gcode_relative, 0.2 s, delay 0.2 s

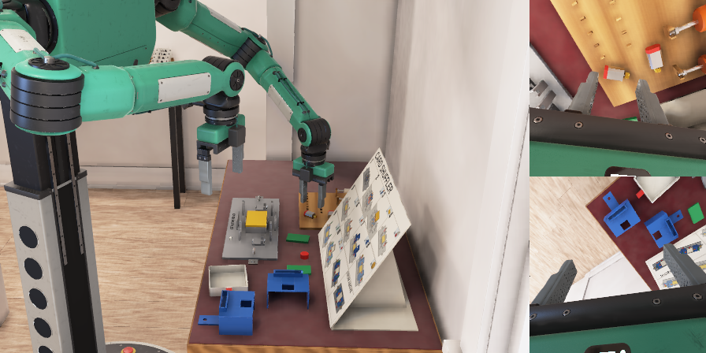R 489 -107 352, 0 0 -100, 0 100 0, 110. L 461 427 60, 1 0 -100, 99 -15 1, 48. Base. Camera 1129 -1153 902, -42 81 -41, 89 46 0

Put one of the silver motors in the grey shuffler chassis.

T2 G91 G1 X-0.2 Y-0.2 Z-11.0
